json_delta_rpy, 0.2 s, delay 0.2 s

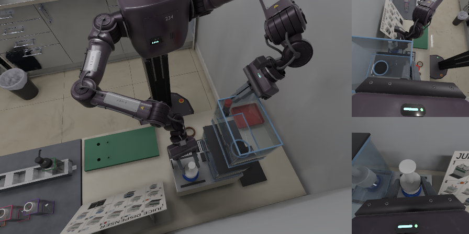R 698 -111 265, 76 3 -65, 4 -100 0, 56. L 599 86 527, -9 -61 -79, -99 16 0, 3. Base. Camera 856 -222 1068, -44 16 -88, 39 92 -2

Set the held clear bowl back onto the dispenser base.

{"right": {"position": {"x": 0.3, "y": -0.1, "z": -0.2}, "grip": 0.68}, "left": {"position": {"x": 0.4, "y": 0.2, "z": -0.2}, "grip": 0.00}}
